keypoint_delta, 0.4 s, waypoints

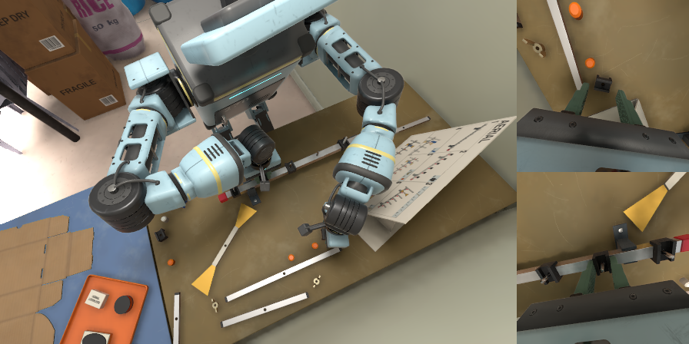R -49 691 296, 0 100 0, -92 0 -40, 27. L 143 714 123, 0 100 0, 1 0 100, 50. Base. Camera 779, -8 91 41, 100 9 0

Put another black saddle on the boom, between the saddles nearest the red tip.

R501502500511500504490500495 L499500500 B500499500
